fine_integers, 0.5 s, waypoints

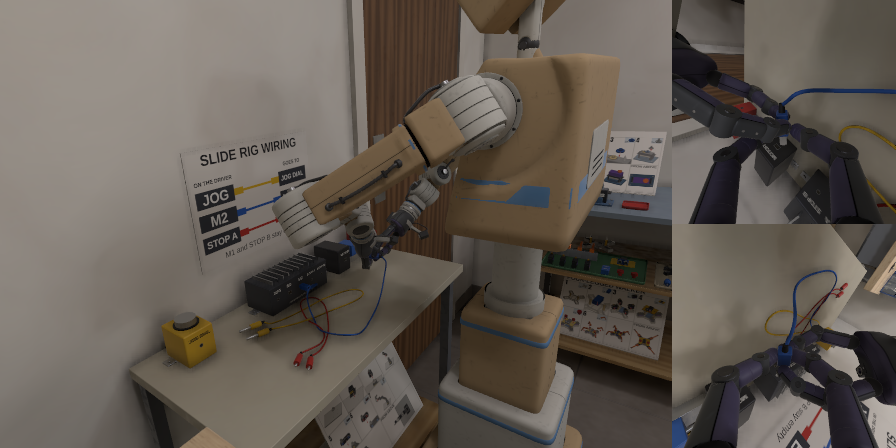R 375 -2 96, 24 75 -61, -27 66 70, 9, tips 0 -13 145, 0 13 146. L 386 12 97, 30 -64 -70, -26 66 -71, 14, tips 0 15 146, 0 -16 146. Base. Camera -211 879 550, 60 -73 -32, -78 -62 -6
37481,-207,9562,-2128,25426,11535,935,0,-1267,14533,0,1328,14596,38554,1249,9662,-5384,26893,-11084,1402,0,1483,14573,0,-1578,14647,0,0,0

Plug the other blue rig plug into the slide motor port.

37793,-350,9305,-2025,25498,10736,0,0,1072,13271,0,-1971,12717,39009,10854,13691,-4516,28057,-8850,3051,0,2344,14579,0,-2396,14654,3,19,-1
